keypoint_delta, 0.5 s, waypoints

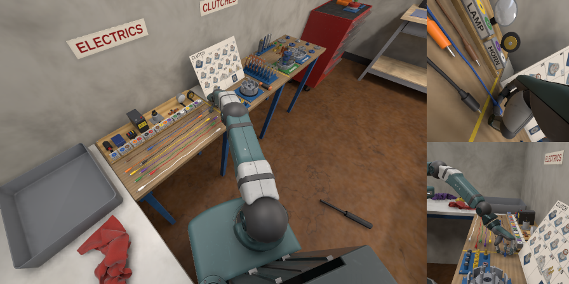R 14 779 885, 32 90 29, -61 -4 79, 0, tips 18 35 106, 19 57 108, 6 44 67. Base. Camera 1629, 0 81 59, 100 0 0

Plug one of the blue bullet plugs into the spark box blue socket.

R497450496498500504504500497t500508496i501491495m500500496 B500500500
